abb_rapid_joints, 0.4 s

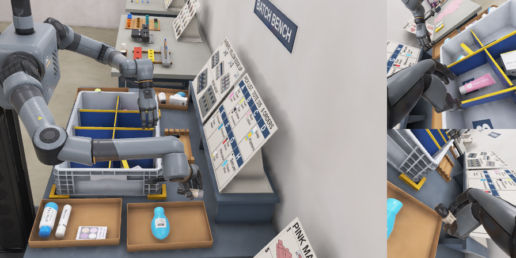R joints 34 65 -28 73 108 -64 -89, 637 -405 120, 35 0 -94, 19 98 7, 26, tips 16 25 123, 25 67 125, 6 67 125, -14 62 121. L joints 44 44 -50 120 66 -69 -3, 476 -10 155, -2 5 -100, -25 97 6, 51, tips 16 -13 123, 27 -80 125, 6 -80 125, -16 -80 121. Torso joints 645. Base. Camera 464 -1372 972, 14 84 -52, 99 -11 9
T_ROB_R: MoveAbsJ [34.1,64.9,-27.6,72.8,108.3,-64.4,-88.7], vmax, fine, tool0;
T_ROB_R: g_MoveTo 25.7;
T_ROB_R: Set_thumb [15.7,24.7,123.0];
T_ROB_R: Set_index [25.3,66.9,124.7];
T_ROB_R: Set_middle [5.6,66.9,124.5];
T_ROB_R: Set_ring [-13.9,61.9,121.2];
T_ROB_L: MoveAbsJ [44.0,43.9,-50.5,120.1,66.2,-69.1,-3.3], vmax, fine, tool0;
T_ROB_L: g_MoveTo 50.8;
T_ROB_L: Set_thumb [16.3,-12.9,123.5];
T_ROB_L: Set_index [26.6,-80.4,124.8];
T_ROB_L: Set_middle [5.6,-80.1,124.7];
T_ROB_L: Set_ring [-15.5,-79.8,120.8];
Set_torso [644.7];
Set_base [0.0,0.0,0.0];

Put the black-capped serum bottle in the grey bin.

T_ROB_R: MoveAbsJ [34.6,68.1,-29.0,90.9,107.4,-67.6,-83.5], vmax, fine, tool0;
T_ROB_R: g_MoveTo 10.5;
T_ROB_R: Set_thumb [18.7,42.3,118.5];
T_ROB_R: Set_index [24.3,55.4,121.6];
T_ROB_R: Set_middle [5.6,61.4,122.6];
T_ROB_R: Set_ring [-13.4,61.9,121.2];
T_ROB_L: MoveAbsJ [29.2,59.7,-38.1,127.8,64.1,-60.9,3.8], vmax, fine, tool0;
T_ROB_L: g_MoveTo 50.6;
T_ROB_L: Set_thumb [17.2,-13.1,123.5];
T_ROB_L: Set_index [27.0,-80.4,124.8];
T_ROB_L: Set_middle [5.6,-80.4,124.7];
T_ROB_L: Set_ring [-15.8,-79.9,120.8];
Set_base [0.1,0.0,0.0];
